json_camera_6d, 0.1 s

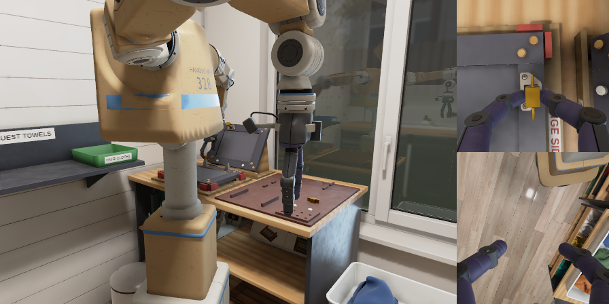R 110 80 515, 0 98 19, 35 -18 92, 61, tips 0 -39 146, 0 38 147. L -128 22 1694, -29 88 38, 64 -12 76, 12, tips 0 14 146, 0 -14 146. Base. Camera 1310, 0 -98 -19
{"right": {"position": [0.110, 0.080, 0.515], "rotation": [-0.936, -0.063, 0.345, 0.351, -0.180, 0.919], "gripper": 0.061, "thumb": [0.000, -0.039, 0.146], "index": [0.000, 0.038, 0.147]}, "left": {"position": [-0.128, 0.022, 1.694], "rotation": [-0.714, -0.463, 0.526, 0.639, -0.122, 0.759], "gripper": 0.012, "thumb": [0.000, 0.014, 0.146], "index": [0.000, -0.014, 0.146]}, "base": [0.000, 0.000, 0.000]}

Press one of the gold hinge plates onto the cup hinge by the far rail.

{"right": {"position": [0.110, 0.079, 0.516], "rotation": [-0.936, -0.063, 0.345, 0.351, -0.179, 0.919], "gripper": 0.061, "thumb": [0.000, -0.039, 0.146], "index": [0.000, 0.039, 0.147]}, "left": {"position": [-0.128, 0.029, 1.696], "rotation": [-0.714, -0.463, 0.525, 0.639, -0.123, 0.759], "gripper": 0.000, "thumb": [0.000, 0.003, 0.141], "index": [0.000, 0.003, 0.139]}, "base": [0.000, 0.000, 0.000]}
